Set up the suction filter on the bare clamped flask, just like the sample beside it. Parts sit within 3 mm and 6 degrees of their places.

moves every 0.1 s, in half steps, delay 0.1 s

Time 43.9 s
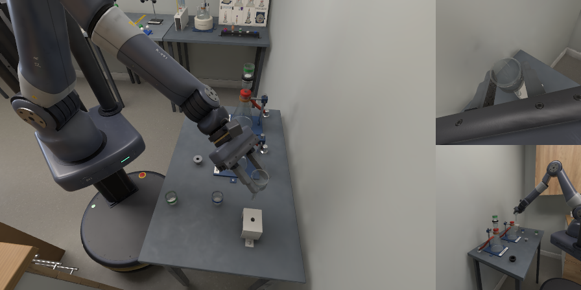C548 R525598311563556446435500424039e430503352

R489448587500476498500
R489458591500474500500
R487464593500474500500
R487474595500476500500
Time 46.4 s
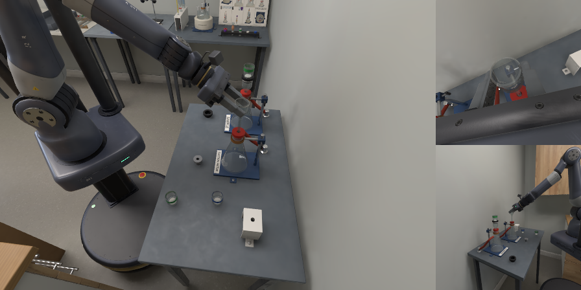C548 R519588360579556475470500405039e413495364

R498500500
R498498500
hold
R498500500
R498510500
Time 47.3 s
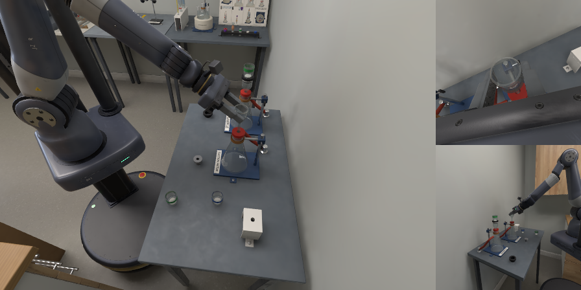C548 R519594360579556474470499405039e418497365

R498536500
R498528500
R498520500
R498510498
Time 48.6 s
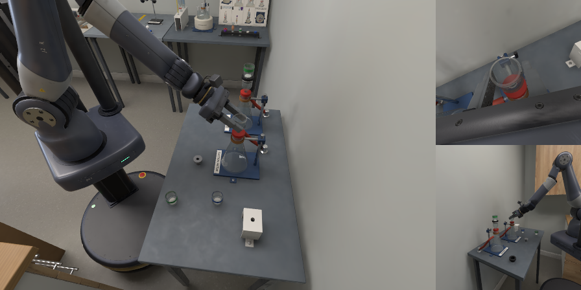C548 R519602360579556475470500405047e424500366

hold
R498500498
hold
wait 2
R477494506500498500507
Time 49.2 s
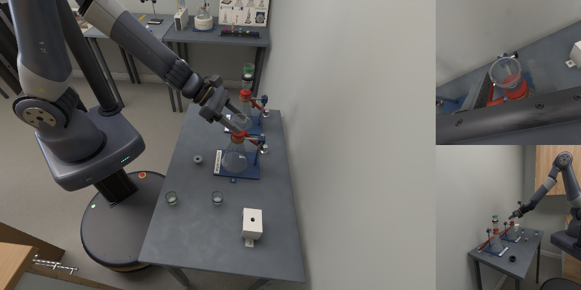C548 R519602360579556475470500405057e425500366

R453492514500494500500
R431502531500490500500
R422518548500486500500
R433534567500484500500
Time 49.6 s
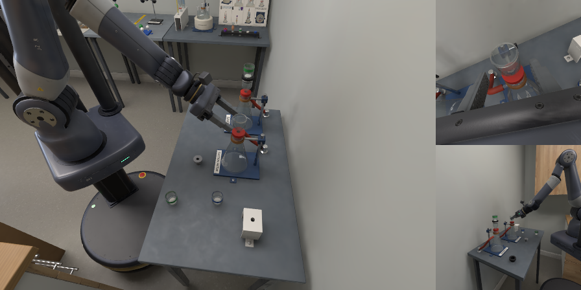C548 R511602363580556478474500404064e419497366

R450546580500484500500
R463554589500482502500
R469554594500480502500
R471552592502480502500
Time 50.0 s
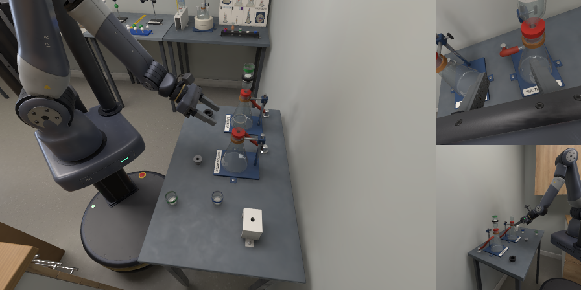C548 R499611380582556488486499401064e421499375

R469552592502480502500
R469550592500480500500
R469550592500480500500
R465552594502480502500
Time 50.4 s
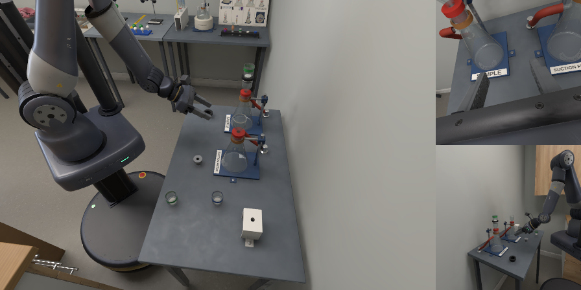C548 R493623401582557500501499400064e427507389

R463550591502482502500
R463550591500482500500
R463550587500484502500
R470542570500488502500
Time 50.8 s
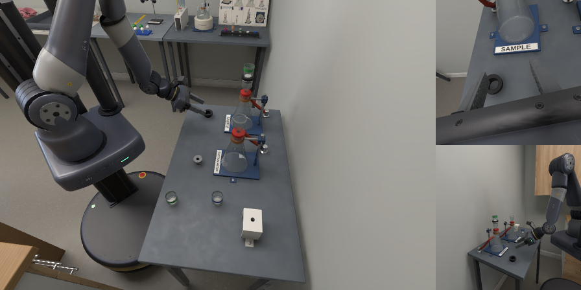C548 R484635424581558513516499401064e428519409

R480530549502492500500
R490516525502494500500
R496506506
R498500500
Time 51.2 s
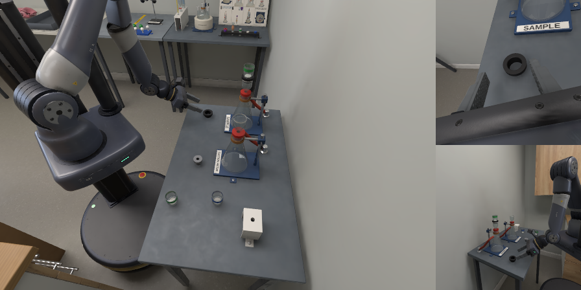C548 R481641433580558517521500402064e427523414

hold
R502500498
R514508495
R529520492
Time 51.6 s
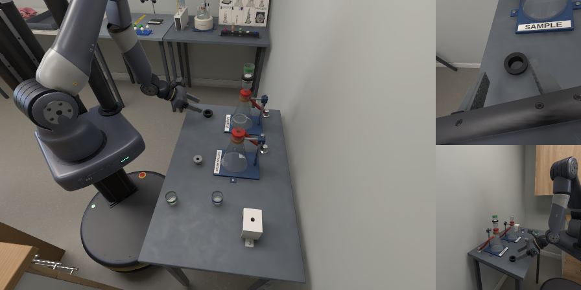C548 R481642433580558517521500402064e428524414

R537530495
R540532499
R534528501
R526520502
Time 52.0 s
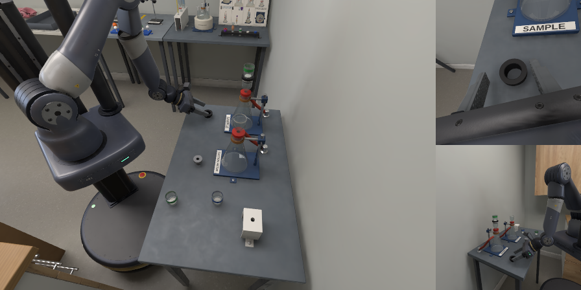C548 R489648433580558517521500402064e436530415

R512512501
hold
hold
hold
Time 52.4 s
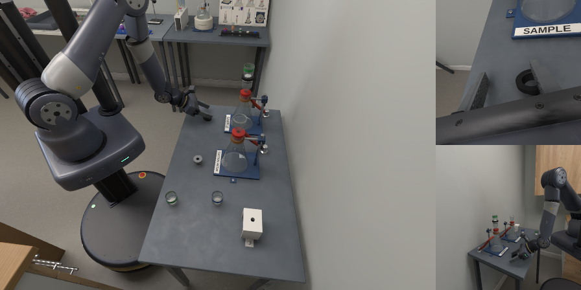C548 R492650433580558517521500402064e437532415

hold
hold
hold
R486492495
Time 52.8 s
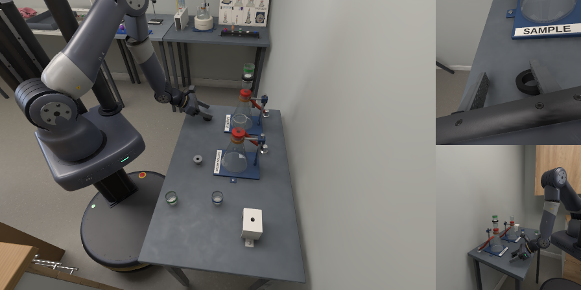C548 R492650433580558517521500402064e437532415

R474480494
R465468491
R459462489
R465466491
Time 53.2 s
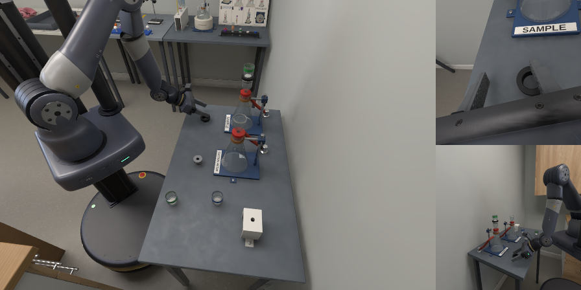C548 R487645432580558517521500402064e432526414

R472474494
R486486495
hold
hold
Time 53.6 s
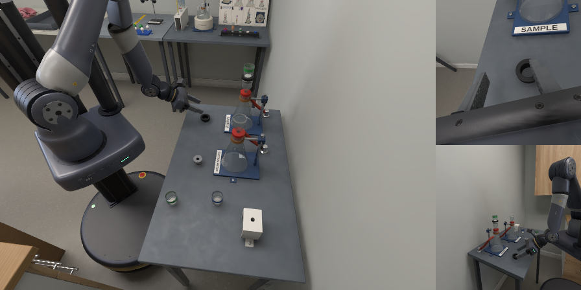C548 R482641431580558517521500402064e429523413

hold
hold
R485490481
R475484464
R483494461500500500500
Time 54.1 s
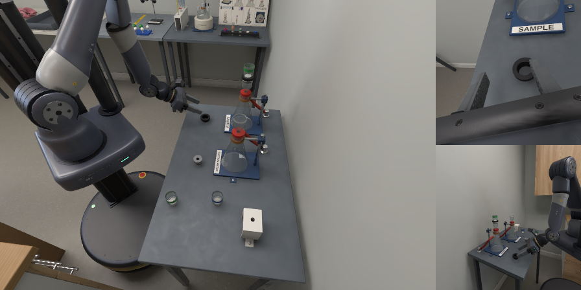C548 R479639427580558517521500402064e428520411

R498512468
R504512480
hold
hold
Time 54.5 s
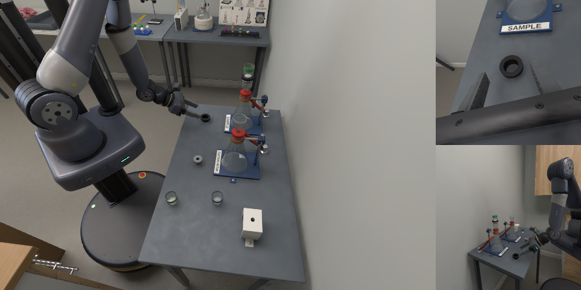C548 R479641423579558517521500402064e430522411

hold
R512510501
R526524504
R534532505
R536532507
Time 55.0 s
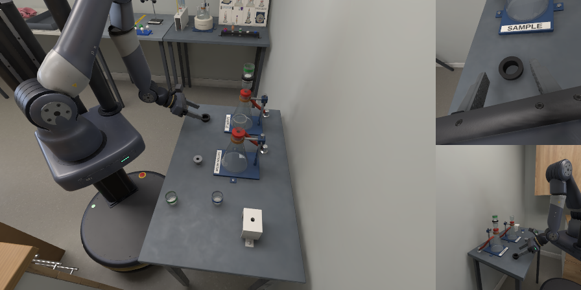C548 R483645423579558517521500402064e435526411

R532528506
R522520504
R510510501500500500500
hold
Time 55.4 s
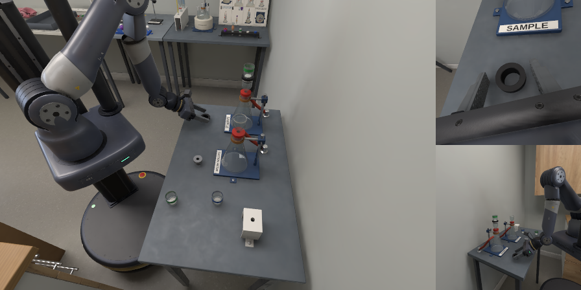C548 R488650425579558517521500402064e439531412

R500498500
hold
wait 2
R500498498500500500471
hold
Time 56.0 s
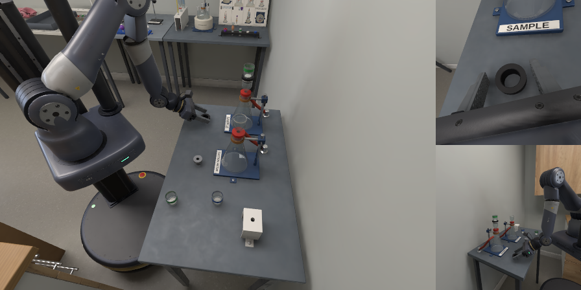C548 R489650425579558517521500402064e439531412

hold
R498500498
hold
hold
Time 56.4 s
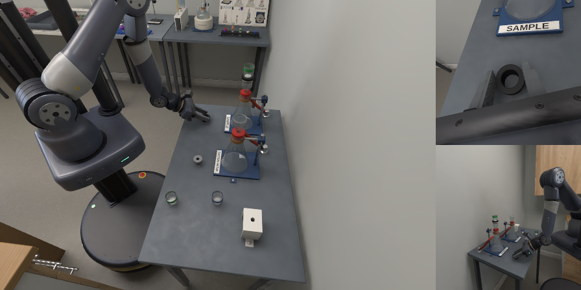C548 R489650425579559517521500402037e439531412

hold
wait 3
R500490498
R500478496
R508462481500504500500
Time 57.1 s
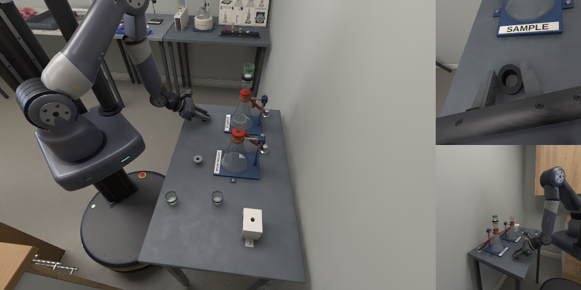C548 R489649425579558517521500402036e439530412

R517448463500508500500
R524432448500512500500
R529420436500514500500
R531412434500516500500
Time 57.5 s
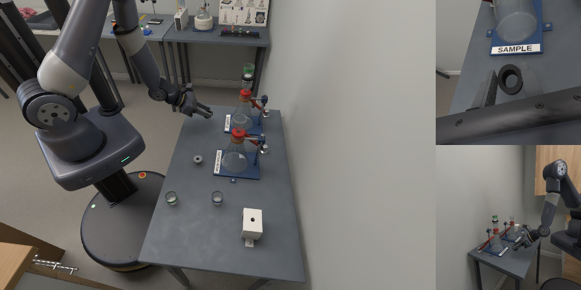C548 R493637416580559512515500401036e436520403

R531410436500518500500
R529410438500520500500
R527410440500520500500
R527410442500518500500
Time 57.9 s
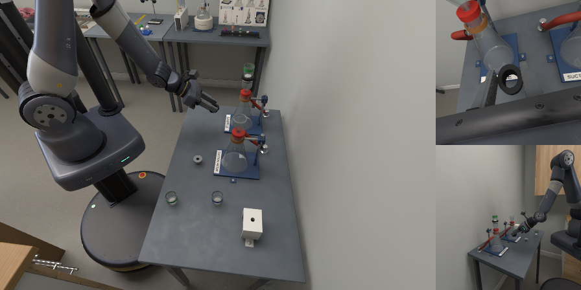C548 R500617403581559501501500400036e427505387

R527410440500518498500
R527412434500520498500
R530420430500520500500
R534430422500518500500
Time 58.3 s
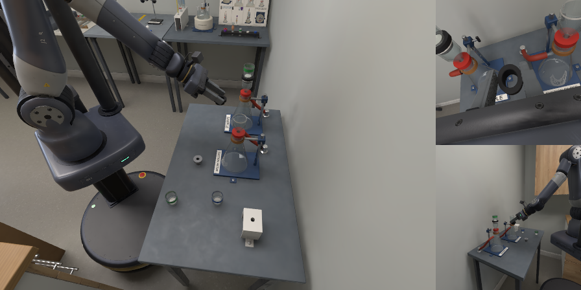C548 R506598389580558490487500401036e414497374

R539444413498518500500
R541464407498518500500
R542478405500516500500
R534492418500512500500
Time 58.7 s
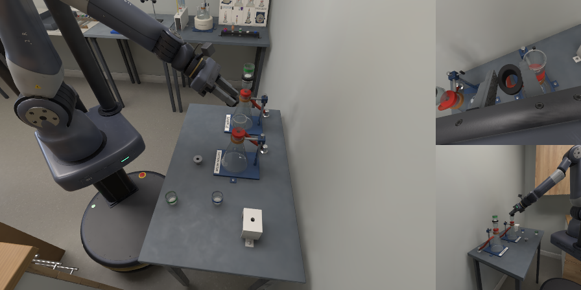C548 R515588370578559479474500403036e410494367

R525502440498508498500
R513504467
R501500490500502500500
hold
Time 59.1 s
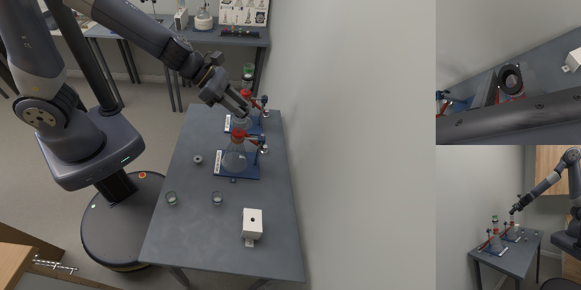C548 R519589360577558475469500405036e413495364

R498498500
hold
R498504500
R498506500
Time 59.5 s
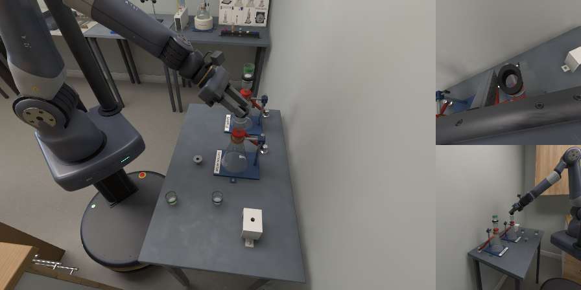C548 R519588360577559475469500405036e413495364

R498508498
R498510498
R498510498
R498510500
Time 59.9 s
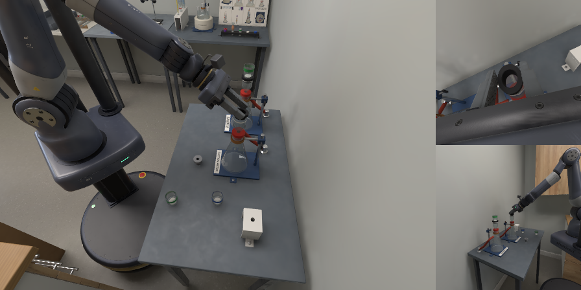C548 R519591360577559475469500405036e415496364

R496510498
R496510498
R498510498
R498508500
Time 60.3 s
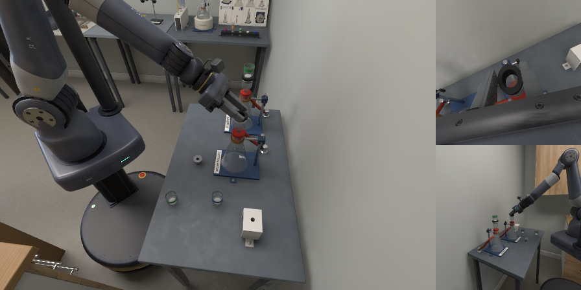C548 R519593360577559475469500405036e416496364

R498504500
hold
hold
R498498498
hold
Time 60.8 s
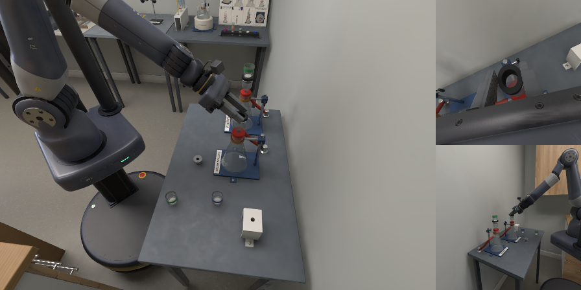C548 R519594360577558475469500405036e417497365

hold
hold
R498498500500500500525
hold
hold
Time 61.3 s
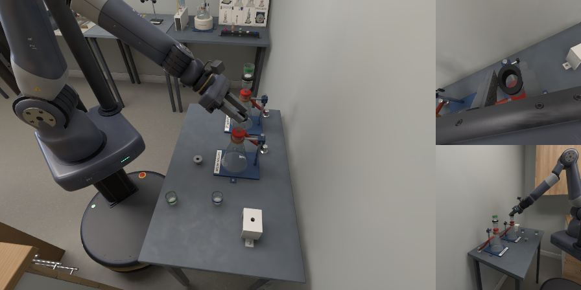C548 R519594360577559475469500405037e417497365

hold
hold
hold
hold
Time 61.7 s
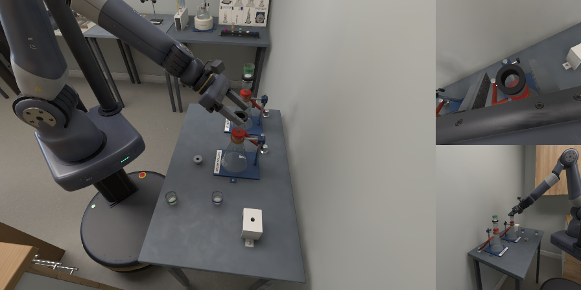C548 R519594360577559475469500405061e417497365

hold
R476492500500504500497
R450486502500510500500
R422496496502516500500
R405516487502522502500
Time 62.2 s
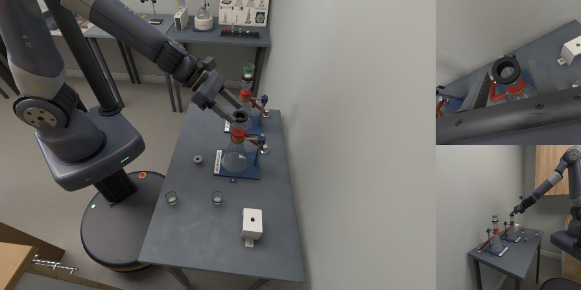C548 R512592360576559471464500407058e413495365

R406540471502524502500
R419560456502526502500
R426572444502530504500
R430574440502532504500
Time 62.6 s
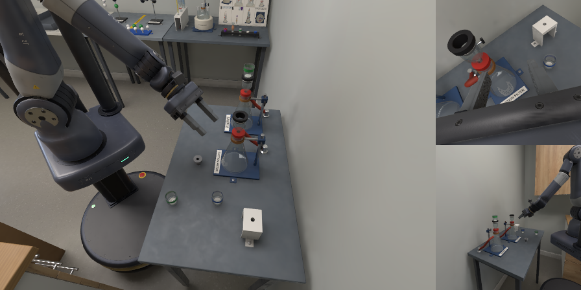C548 R493602353568560459448501415058e409494365

R430576440502530502500
R430574442502530502500
R428576442502530502500
R428574444502530502500
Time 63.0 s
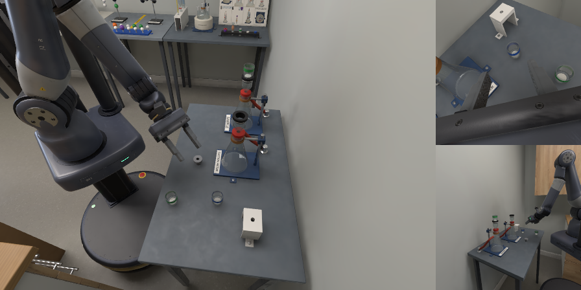C548 R478618341556562445430500429058e422499368

R428572446504526504500
R430568448502524502500
R441558457502520502500
R458544469502514502500
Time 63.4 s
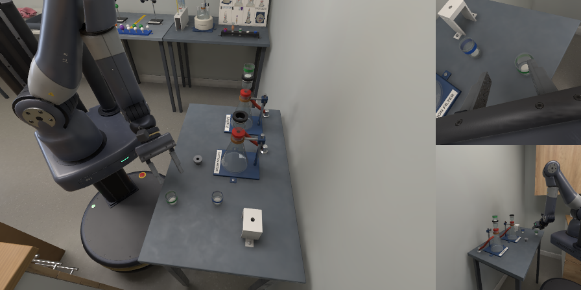C548 R463634330544564437418500443058e440510368

R477522482
hold
hold
hold
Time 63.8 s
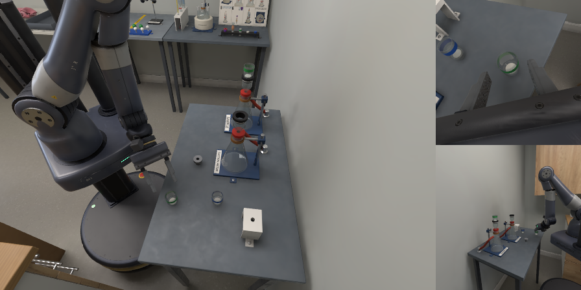C548 R459638327541565435415500447058e448516367

R507512489
R514526475
R519534467
R521534466
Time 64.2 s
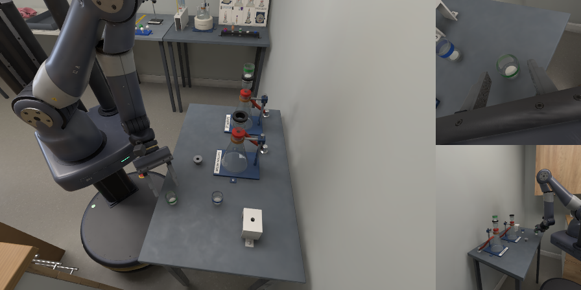C548 R462643323541565435415500447058e453521361

R518530471
R512522479
R505510490
R500502496
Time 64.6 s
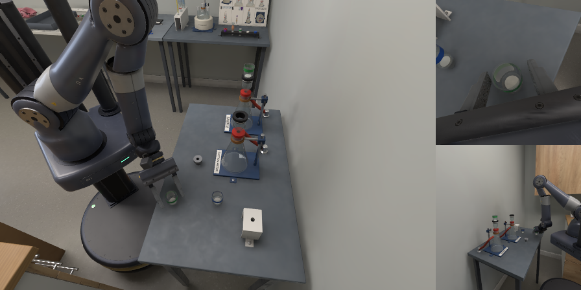C548 R465647318541565435415500447058e457526356

hold
hold
R498500500500500500468
hold
hold
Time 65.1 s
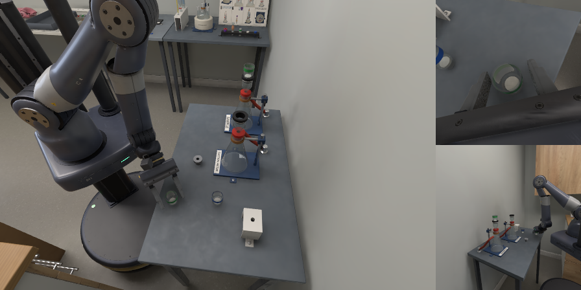C548 R465648318541565435415500447051e458527355

hold
hold
hold
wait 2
R498488500
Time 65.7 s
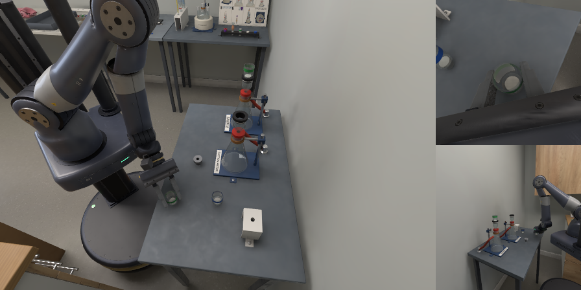C548 R465648318541565435415500447037e458527355

R500476502
R511456509500494498500
R525440520500488500500
R540428531500484500500
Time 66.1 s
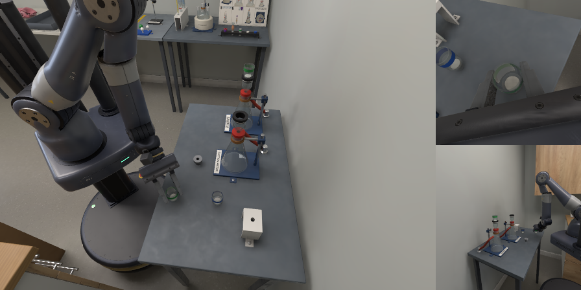C548 R467641319543564437417500444037e453521356

R555422540500482500500
R559420545500478500500
R559418545500476500500
R557416543500476498500
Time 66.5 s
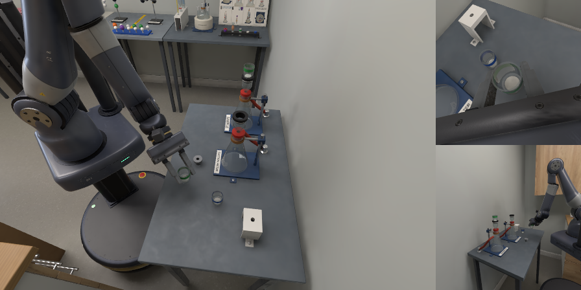C548 R479624328551565443426500433037e434505361

R557414543500474500500
R551414540500474500500
R549412538500474500500
R547410538500474500500
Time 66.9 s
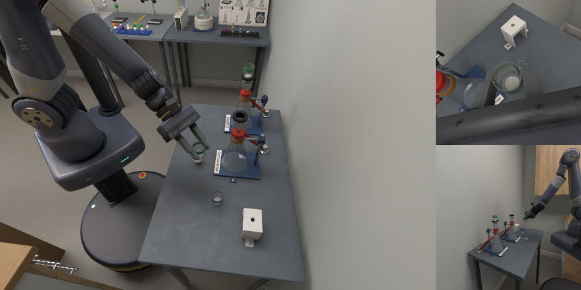C548 R491606337561565454440500420037e414495361

R549410538500474500500
R555418542500476500500
R564430549500476500500
R574454556500476500500
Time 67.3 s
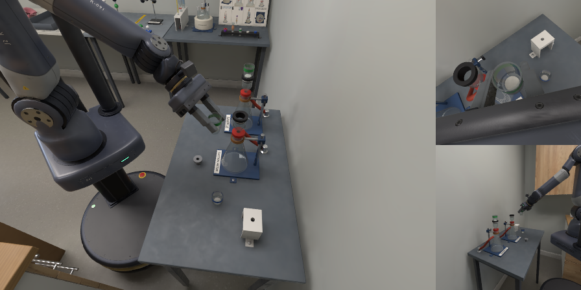C548 R503588347568565466455500411037e401492360

R578476558500480500500
R566496551500484500500
R547504538500488498500
R523504518
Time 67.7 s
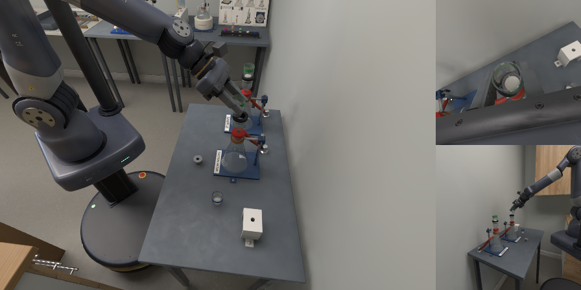C548 R518584358572565475468500405037e408494362

hold
hold
hold
hold
R496504498
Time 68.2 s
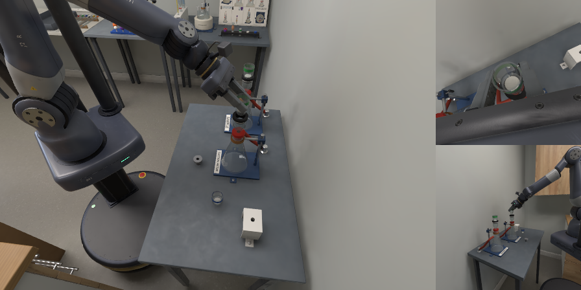C548 R520584360573565477469500405037e411494363

R496508498
R496510498
R496510498
R498510498
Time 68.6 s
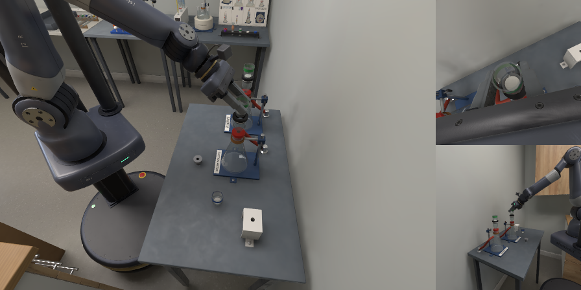C548 R520586359573565477469500405037e412495363

R498510498
R498510500
R498510500
R498510498
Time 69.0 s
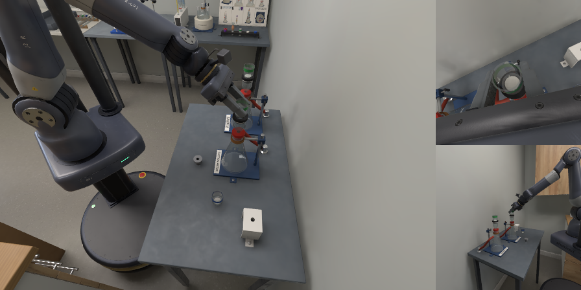C548 R520589359573565477469500405037e413495363

R498508498
R498504498
R496502500
hold
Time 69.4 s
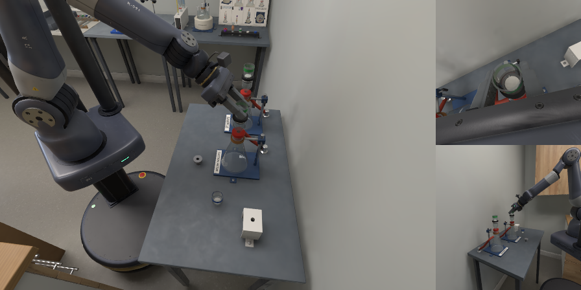C548 R520590359573565476469500405037e414495363

hold
R498502500500500502518
hold
hold
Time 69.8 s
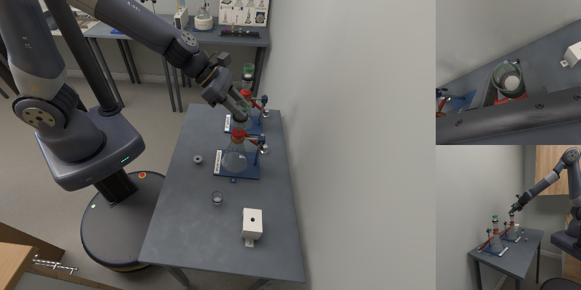C548 R520590359572565476469499405043e414496363

hold
hold
hold
R484482503
R467464507
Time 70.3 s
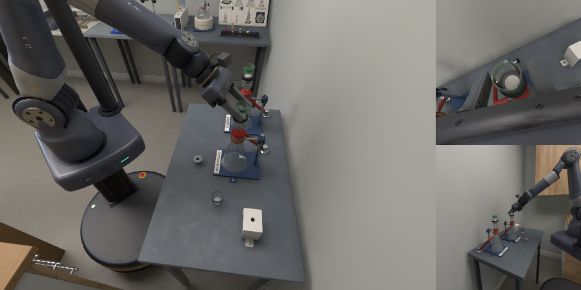C548 R519589360572565476469499405055e413495363

R449446514
R440434517
R434428519
R438432517
